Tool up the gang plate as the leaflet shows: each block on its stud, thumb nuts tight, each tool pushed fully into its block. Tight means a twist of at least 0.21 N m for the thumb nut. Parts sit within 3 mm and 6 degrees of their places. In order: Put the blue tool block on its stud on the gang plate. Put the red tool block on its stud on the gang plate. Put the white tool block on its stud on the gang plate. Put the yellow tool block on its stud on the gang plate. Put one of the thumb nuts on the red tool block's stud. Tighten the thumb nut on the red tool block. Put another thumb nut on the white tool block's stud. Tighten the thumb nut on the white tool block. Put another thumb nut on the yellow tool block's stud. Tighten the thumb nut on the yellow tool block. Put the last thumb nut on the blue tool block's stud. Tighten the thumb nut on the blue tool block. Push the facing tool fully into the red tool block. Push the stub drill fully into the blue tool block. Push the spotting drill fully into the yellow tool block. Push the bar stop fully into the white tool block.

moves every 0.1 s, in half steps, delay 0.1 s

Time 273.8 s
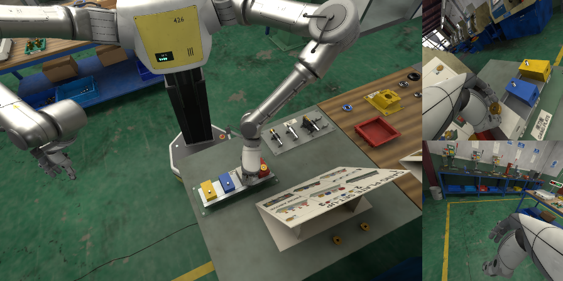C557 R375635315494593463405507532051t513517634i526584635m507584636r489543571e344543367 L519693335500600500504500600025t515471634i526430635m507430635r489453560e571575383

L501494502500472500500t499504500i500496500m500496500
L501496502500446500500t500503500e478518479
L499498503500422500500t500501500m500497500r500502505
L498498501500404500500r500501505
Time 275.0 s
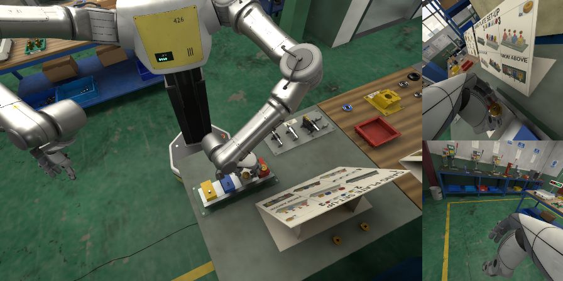C557 R375635315494593463405507532051t513517634i526584635m507584636r489543571e344543367 L518692335500600499401500483034t514474634i525425635m507425635r489457571e554595370

L501498502500398500500
L503498501500398500500
L502500504500398500500
L502500504500398500500
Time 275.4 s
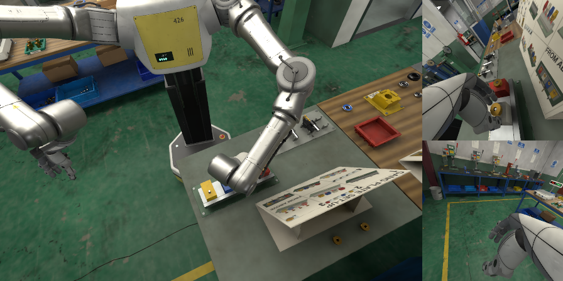C557 R375635315494593463405507532051t513517634i526584635m507584636r489543571e344543367 L518692335501600500449500414034t514474634i525424635m507425635r489457571e553607371

L503500503501400502500
L503500503499398503500
L503500503498398501500
L503500503498398501500
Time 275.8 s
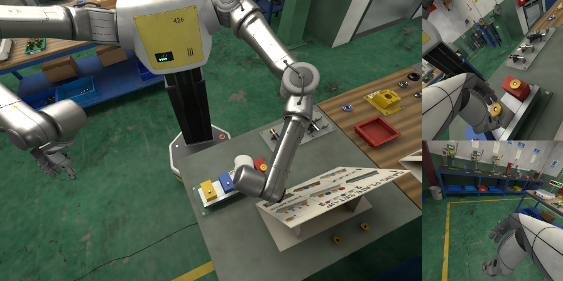C557 R375635315494593463405507532051t513517634i526584635m507584636r489543571e344543367 L518692335501600500512500401034t514474634i525424635m507425635r489457571e557613375

L503498503498398501500
L501498502496398502500
L501498502496398502500
L502498504497402503500
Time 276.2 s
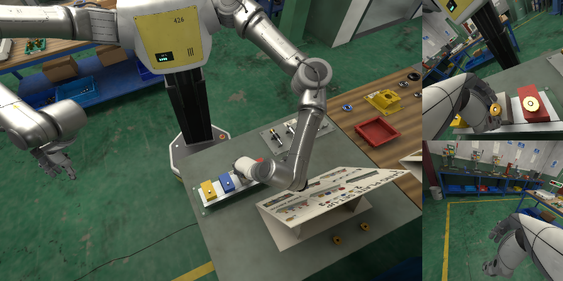C557 R375635315494593463405507532051t513517634i526584635m507584636r489543571e344543367 L518692335502600501577499436034t514474634i525424635m507425635r489457571e570618385

L502498504497416503500
L502500504497436503500t500498500i500502500m500502500
L501502502496466502500t501495500i500505500m500505500
L498506501498490501500t501495500m500505500
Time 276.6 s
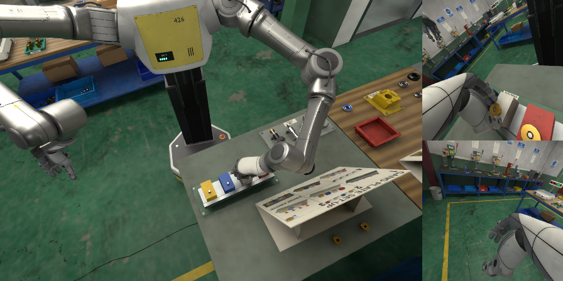C557 R375635316494593463405507532051t513517634i526584635m507584636r489543571e344543367 L519692335500600501599500487032t515473634i525426635m507426635r489457571e582619398

L498504501t501495500i500505500m500505500
Lt500501500i500505500m500506500
Lt500500499i500501500m500501500
Lt501493498i500503499m500503498r500500499
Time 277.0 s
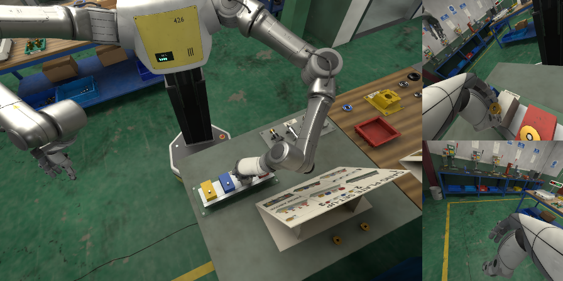C557 R375635315494593463405507532051t513517634i526584635m507584636r489543571e344543367 L518693335500600501599500488024t515471634i525430636m507431636r489457571e583620399

L502500504t501485496i499505498m499505497r500500497
Lt502482495i499508497m499508496
L500498504500506500500t501483496r500500497
L500498504500528500500t501484496m500507497r500500497
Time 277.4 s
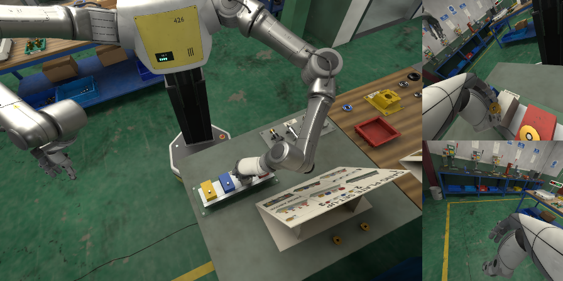C557 R375635315494593463405507532051t513517634i526584635m507584636r489543571e344543367 L519693335500600500599500488021t515468633i525431635m506431635r489457568e583620399

L499498503500552500500t501484496r500500497
L499498503500578500500t501485496r500499497
L499498503500596500500t501485496r500499497
L499498503499602498500t501485496r500499497
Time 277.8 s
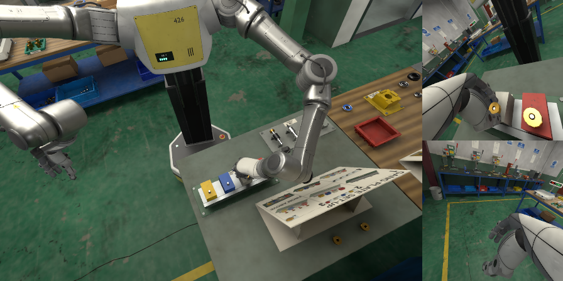C557 R375635315494593463405507532051t513517634i526584635m507584636r489543571e344543367 L519693335499600500584500446021t515468634i526430635m506431635r489456565e576620392

L499498503499602498500t501484496r500499497
L500498504501604497500t501484496
L500498504501604497500t501484496m500507498r500499498
L500498504501604497500t501484495r500498499
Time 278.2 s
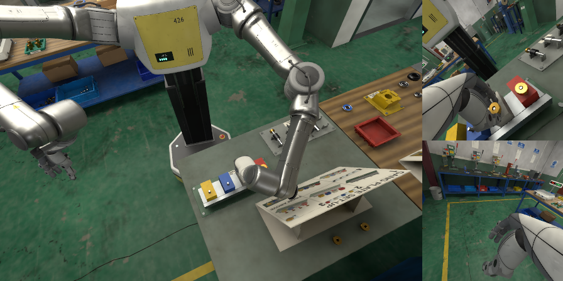C557 R375635315494593463405507532051t513517634i526584635m507584636r489543571e344543367 L518693335499600500524500403021t515469634i526431635m507432635r489455561e562617379

L500498504501604497500t501484495
L502498504499604498500t501484495
L502498504499604498500t501484495
L502498504499604498500t501484495
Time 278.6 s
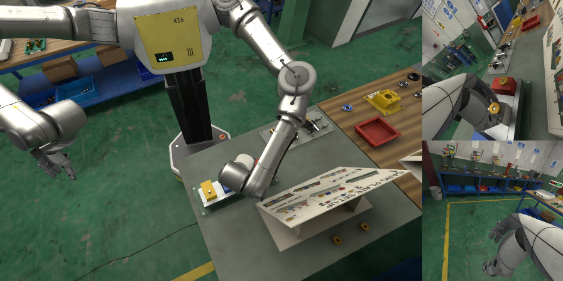C557 R375635315494593463405507532051t513517634i526584635m507584636r489543571e344543367 L518693335499600500451499413021t515469634i526431635m507432635r489453560e554610372

L501498502501602497500t501484495
L501498502499602498500t501484495
L502498504499602498500t500484495
L502498504500602500500t500484496e509452501
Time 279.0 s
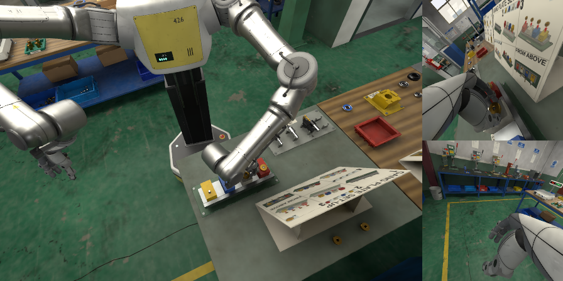C557 R375635315494593463405507532051t513517634i526584635m507584636r489543571e344543367 L518693335500600500404500471021t515468634i526431635m507432635r489453560e552601370

L501498502500602500500t500484496
L501498502500602500500t500484496
L501498502500602500500t500484495
L503498501500602500500t500484495
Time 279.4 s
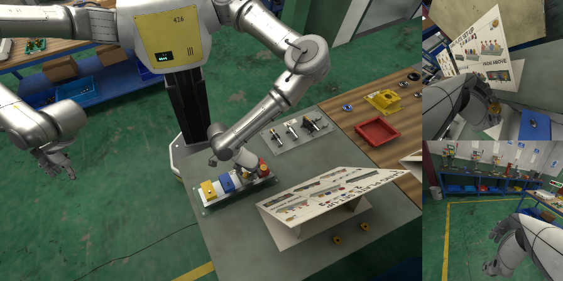C557 R375635316494593463405507532051t513517634i526584635m507584636r489543571e344543367 L518693335500600500411500545021t515468634i526431635m507432635r489453560e556590371

L501498502500602500500t500484495
L501498502500600500500t500484495
L501498502499596503500t500484496e543460536
L502498504499582503500t500484496
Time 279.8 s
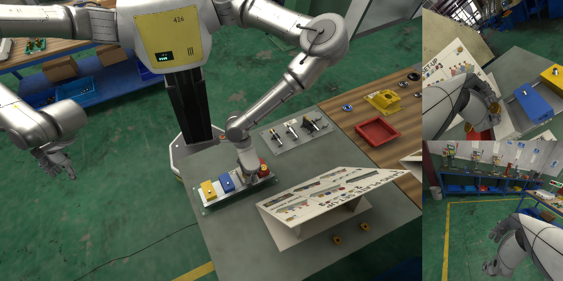C557 R375635315494593463405507532051t513517634i526584635m507584636r489543571e344543367 L518693335501600500466500594021t515468634i526431635m507432635r489453560e566581378

L501498502501562502500t500489497i499506499m500505498
L501498502501534502500t500497499i500502499m500502499
L501498502499512503500t500501500i500500499m500500499
Li500499500m500499500
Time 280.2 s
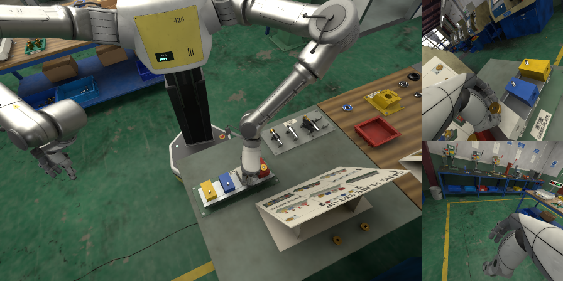C557 R375635315494593463405507532051t513517634i526584635m507584636r489543571e344543367 L519693335500600500504500600022t515469634i526430635m507431635r489453560e571575382

L499498503500498500500t500501500
L499494503i500499500m500499500
L499492503500494500500t499503500i500497500m500497500
L501494502500472500500m500496500
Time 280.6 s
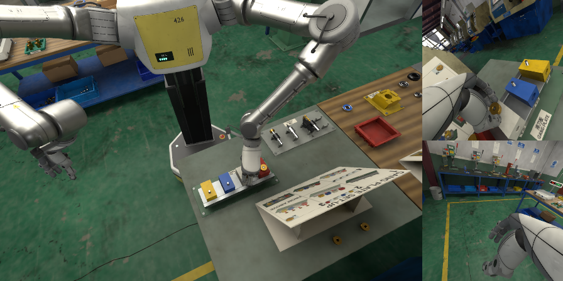C557 R375635315494593463405507532051t513517634i526584635m507584636r489543571e344543367 L518692335500600500502500600027t515471634i526428635m507429635r489453560e571575383

L501496502500446500500i500498500m500498500e478520479
L501498502500420500500m500497500r500502504
L498498501499404498500r500501505
L499500503499398498500i500499500r500501506
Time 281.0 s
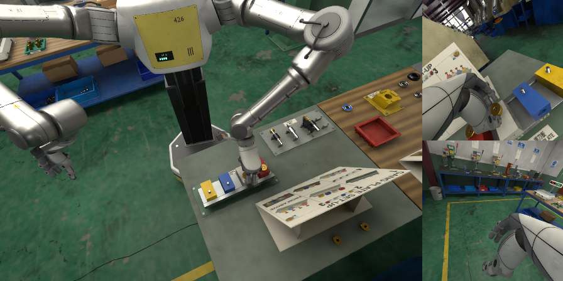C557 R375635316494593463405507532051t513517634i526584635m507584636r489543571e344543367 L519692335499600500460500592031t515473634i526426635m507426635r489454563e568579380

L499500503499398498500t500501500r500501506
L501500502499396498500e449548465
L501500502502396499500r500502504
L499500503502396499500
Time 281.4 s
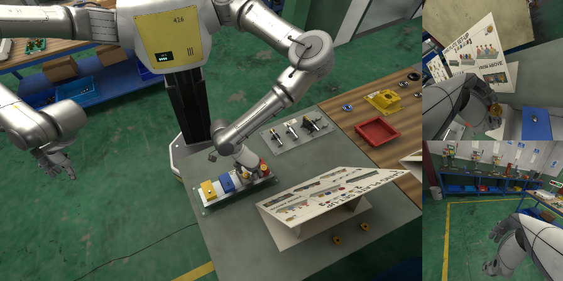C557 R375635315494593463405507532051t513517634i526584635m507584636r489543571e344543367 L518692335500600500405500530033t515474634i526425635m507424635r489456570e557591371

L502500504502396499500
L501498502499398498500
L501500502500398500500
L502500504500398500500
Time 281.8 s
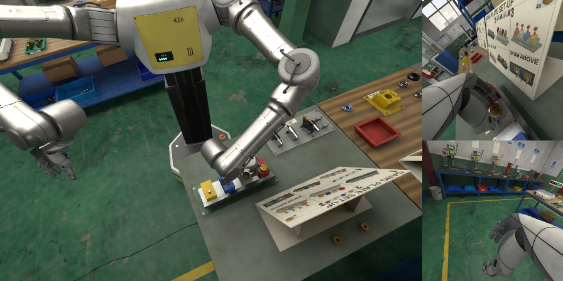C557 R375635315494593463405507532051t513517634i526584635m507584636r489543571e344543367 L518692335500600500406500465033t515474634i526425635m507424635r489457571e553598370

L503500503500398500500
L503500503500398500500
L503500503500398500500
L503500503498398501500
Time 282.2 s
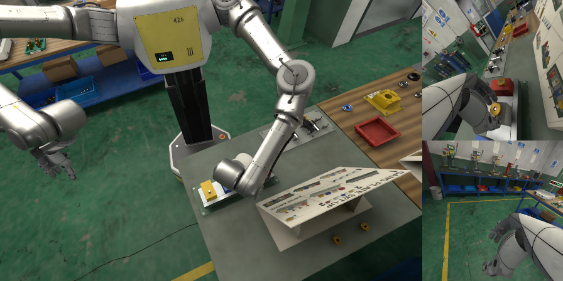C557 R375635315494593463405507532051t513517634i526584635m507584636r489543571e344543367 L518692335501600500457501410033t515474634i526425635m507424635r489457571e552608371

L502500504499398503500
L502500504499398503500
L503498503498398501500
L503498503498398501500
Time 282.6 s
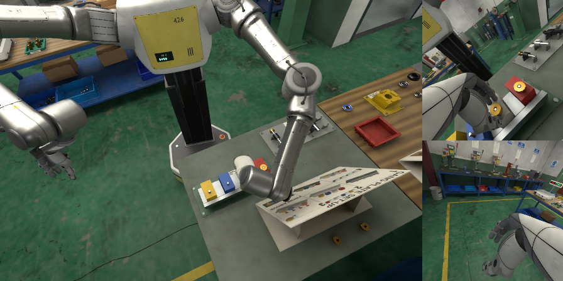C557 R375635315494593463405507532051t513517634i526584635m507584636r489543571e344543367 L518692335501600501540500408033t515474634i526425635m507424635r489457571e563617379

L502500504496398502500
L502500504497398503500
L503498501497402503500
L503498501499416503500
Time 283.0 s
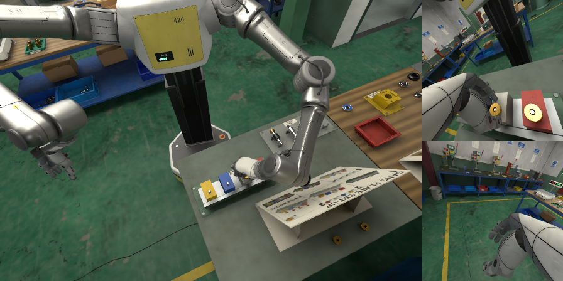C557 R375635315494593463405507532051t513517634i526584635m507584636r489543571e344543367 L518692335501600501587499451033t515474634i526425635m507424635r489457571e574620389

L501498502498436501500t500498500m500502500
L499502503496466502500t501496500i500503500m500505500
L499504503496488502500t501496500m500505500
L499504503t501496500i500503500m500505500
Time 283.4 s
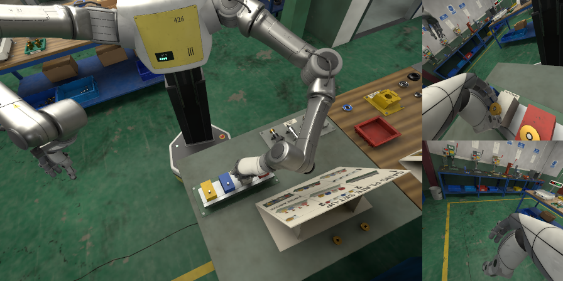C557 R375635316494593463405507532051t513517634i526584635m507584636r489543571e344543367 L519693335500600500599500489027t515471634i526427635m507428635r489457571e583621400

Lt501497500i500503500m500505500
Lt500501500i500503500m500500499
Li500504500m500499499
L500500504500502500500t500497499i499500500m500503499
Lt501490498i499503499m500507499r500499498
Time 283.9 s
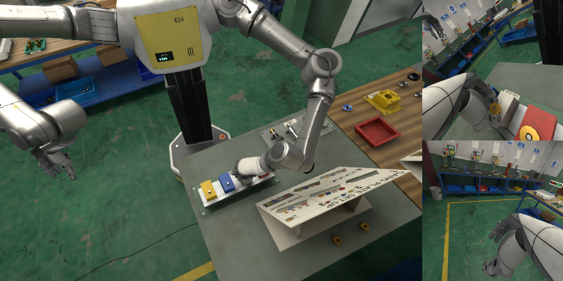C557 R375635316494593463405507532051t513517634i526584635m507584636r489543571e344543367 L518693335500600500599500488025t515471634i526430635m507430635r489457571e583621400

Lt501490498r500500497
L501498502500506500500t500492499m500505499r500500497
L501498502500526500500t500491498m500505498r500500497
L499500503500552500500t500490497i499504499m500507497r500500497
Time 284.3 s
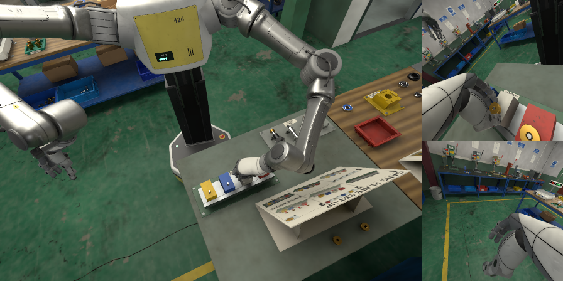C557 R375635315494593463405507532051t513517634i526584635m507584636r489543571e344543367 L519693335500600500599500484023t515469634i525430635m507431636r489457568e582621399

L499500503500578500500t500489497r500500497
L499498503499596498500t501487497i499505499m500508497r500499497
L499498503499602498500t501485496i500506498r500499497
L499498503501602497500t501484495m500509496r500499497
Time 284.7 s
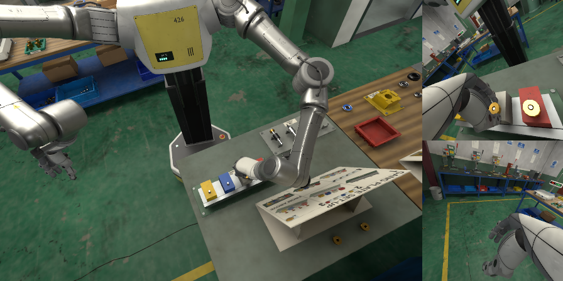C557 R375635315494593463405507532051t513517634i526584635m507584636r489543571e344543367 L519693335499600499573500431022t515469634i525430635m507431635r489456564e573620389

L499498503501604497500t501484495r500499497
L499498503501604497500t501484496
L499498503499604498500t501484496m499509497r500499499
L502498504499604498500t501484495r500499499
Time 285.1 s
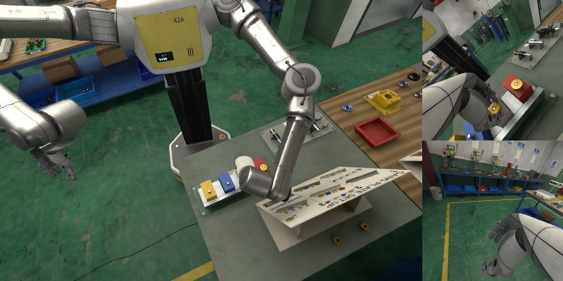C557 R375635315494593463405507532051t513517634i526584635m507584636r489543571e344543367 L518693335499600500506500400021t515469634i526431634m507432635r489455561e559616377

L500498504501604497500t501484495
L499498503501602497500t501484495m500508497
L499498503499602498500t500484495i499505499
L500498504499604498500t500484496
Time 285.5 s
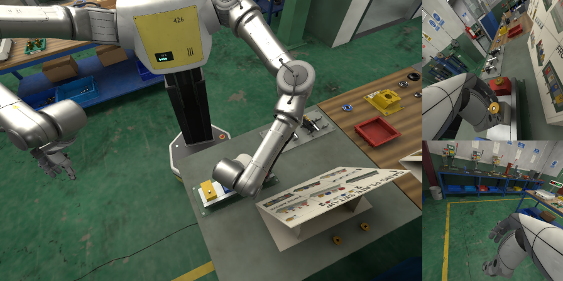C557 R375635315494593463405507532051t513517634i526584635m507584636r489543571e344543367 L518693335499600500436500423021t516468634i526431634m506432635r489454560e553608371

L502498504499604498500t500484496e496450491
L502498504500604500500t500484496
L502498504500604500500t500484496
L502498504500602500500t500484495
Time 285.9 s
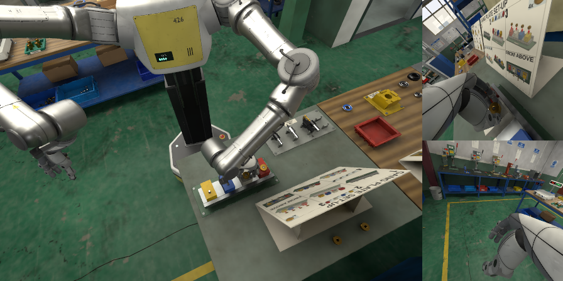C557 R374635315494593463405507532051t513517634i526584635m507584636r489543571e344543367 L518693335500600500400500499021t515468634i526431635m506432635r489454560e554596370

L502498504500602500500t500484495
L502498504500602500500t500484495
L502500504498604501500t500485495
L502498504498604501500t500484495
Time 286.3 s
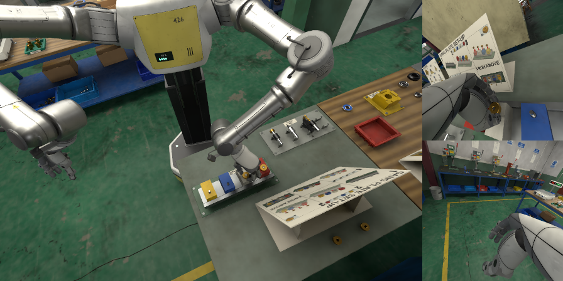C557 R375635315494593463405507532051t513517634i526584635m507584636r489543571e344543367 L518693335501600500427500568021t515468634i526431635m506432635r489454560e561586374

L502498504501602502500t500484496
L503498501501598502500t500485496e543460536
L502498504499584503500t499485496
L502498504499564503500t500489497i499504499m500506498
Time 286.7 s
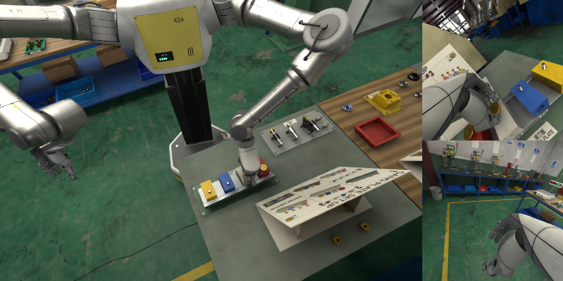C557 R375635316494593463405507532051t513517634i526584635m507584636r489543571e344543367 L518693335501600500481500598021t515469634i526431635m506432635r489454560e568579379

L502498504501536502500t500497499i500501499m500502499
L501498502t500501500i500499500m500499500
hold
Lt500501500i500499500m500499500
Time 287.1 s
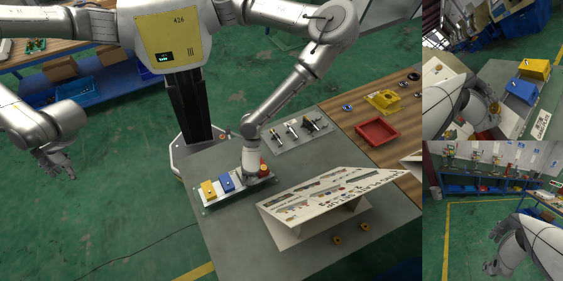C557 R375635315494593463405507532051t513517634i526584635m507584636r489543571e344543367 L518693335501600500504500600024t515470634i526430635m506430635r489454560e571576382

L502494504i500499500m500499500
L502492504498494501500t500503500i500496500m500497500
L499494503498472501500m500497500e492508490
L499498503500446500500m500496500r500501502
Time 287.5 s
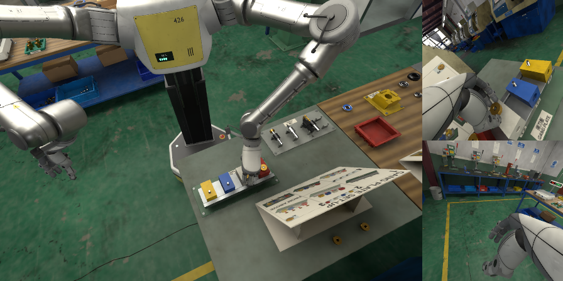C557 R375635315494593463405507532051t513517634i526584635m507584636r489543571e344543367 L519692335500600500499500600028t515472634i526427635m506428635r489454560e571576383

L498498501500422500500r500501505
L498500501500406500500t500501500r500501506e456540462
L499500503500398500500m501499500r500501506
L499500503501396497500r500501505
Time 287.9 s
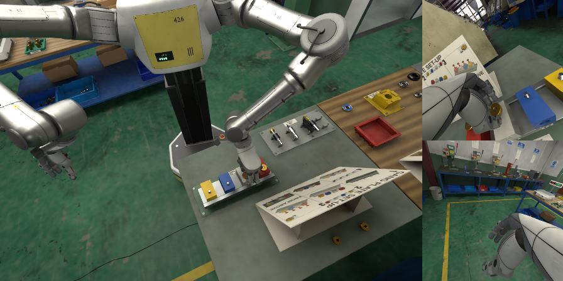C557 R375635315494593463405507532051t513517634i526584635m507584636r489543571e344543367 L519692335499600500444500583032t515473634i526425635m506425635r489455566e566582378

L499498503501396497500r500501504
L499498503501398497500r500501503
L499500503500398500500
L500500504500396500500
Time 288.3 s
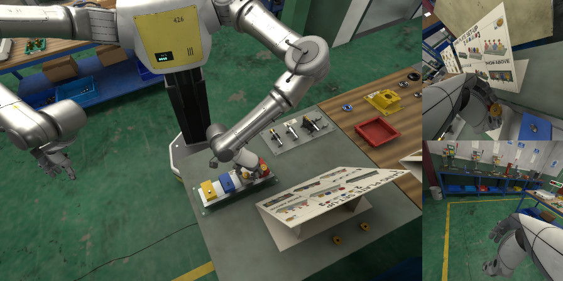C557 R375635315494593463405507532051t513517634i526584635m507584636r489543571e344543367 L518692335500600500402500521033t515474634i526425635m507425635r489457571e557591372

L502500504500396500500
L501500502500398500500
L501500502500398500500
L501500502500398500500
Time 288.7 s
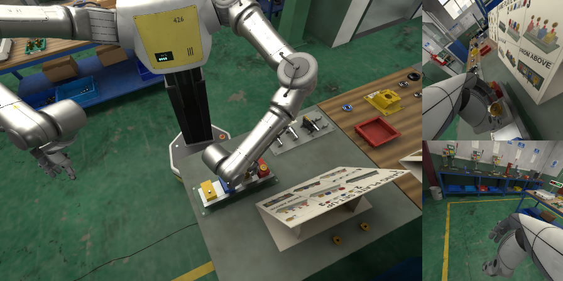C557 R375635315494593463405507532051t513517634i526584635m507584636r489543571e344543367 L518692335500600499420500439033t515474634i526425635m507425635r489457571e552604370

L502500504501398502500
L503500503501398502500
L503500503498398501500
L503500503498398501500
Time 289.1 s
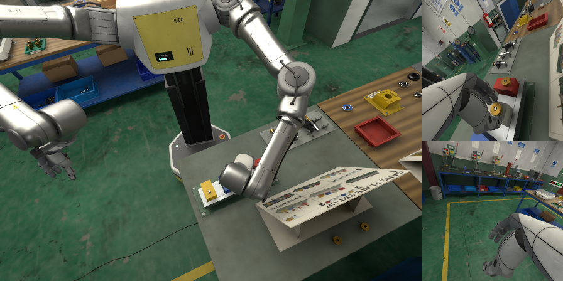C557 R375635315494593463405507532051t513517634i526584635m507584636r489543571e344543367 L518692335501600500484500401033t515474634i526425635m507425635r489457571e555612373

L503498503498398501500
L503498503498398501500
L502500504499398503500
L502500504499398503500
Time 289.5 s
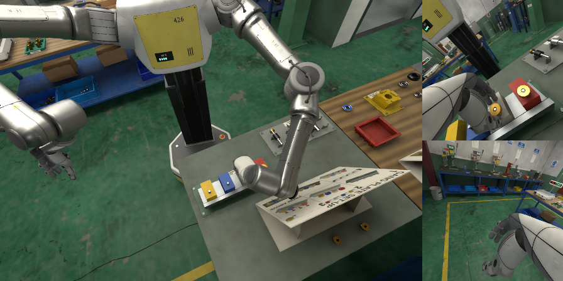C557 R375635315494593463405507532051t513517634i526584635m507584636r489543571e344543367 L518692335501600501548500412033t515474634i526425635m507425635r489457571e563617380

L503500501496398502500e567512563
L501498502496402502500
L502498504497416503500
L502498504497436503500t500499500m500502500
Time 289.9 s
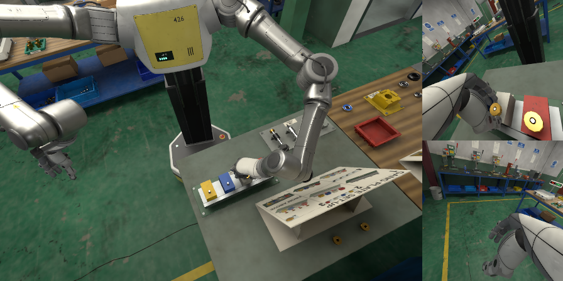C557 R375635316494593463405507532051t513517634i526584635m507584636r489543571e344543367 L518692335501600501594499467033t515474634i526425635m507425635r489457571e577620393

L501502502498466501500t501496500i499503500m500505500
L499506503498490501500
Lt501496500i500503500m500505500
Lt501497501i500503501m499500500
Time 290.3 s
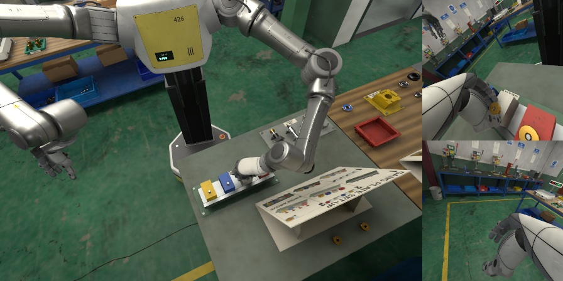C557 R375635315494593463405507532051t513517634i526584635m507584636r489543571e344543366 L519693335500600501599500488026t515470634i526428635m507429636r489457571e582620399

Lt500501500i500503500
Li500504500
Li500506500
Lt500495499i500501500m501502499
